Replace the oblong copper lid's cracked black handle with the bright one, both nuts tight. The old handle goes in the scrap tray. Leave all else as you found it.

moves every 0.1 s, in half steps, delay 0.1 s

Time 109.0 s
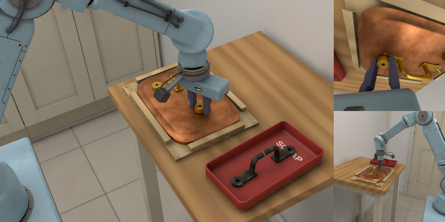C542 R502668438500600500426500567024e436575416

R510502506500610500500
R510502504500612500500
R512502500500614500500
R512502498498616500500
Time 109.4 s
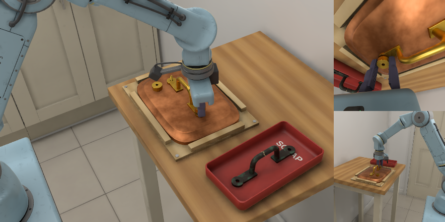C542 R504668439500600500501500600024e435576423

R510502496498616500500
R510502494500616500500
R508502492500614500500
R506502490498616500500
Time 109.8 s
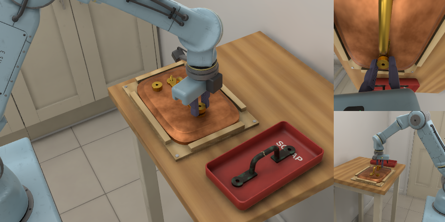C542 R507668438500600500578500563024e436578430

R502502490500614500500
R500502488500616498500
R498502488500616498500
R496502490500616498500
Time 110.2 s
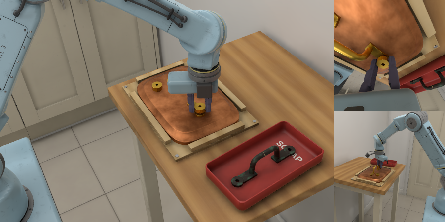C542 R507668435500600500598500481024e435581437

R494502490498616498500
R492500492498616498500
R490500494498614498500
R488500496498614498500
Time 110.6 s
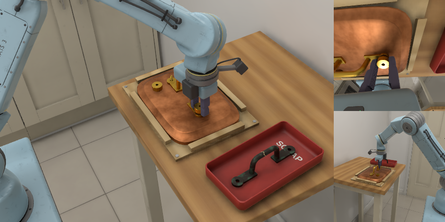C542 R506668433499600500549501413024e433584446

R488500498498612498500
R490500500498594498500
R492500502498570498500
R496500502500538500500
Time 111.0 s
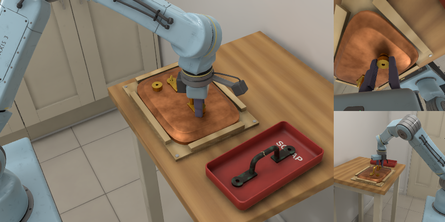C542 R503668433500600501475500403024e431590456

R498500500500512500510
R500500500500500500508
hold
hold
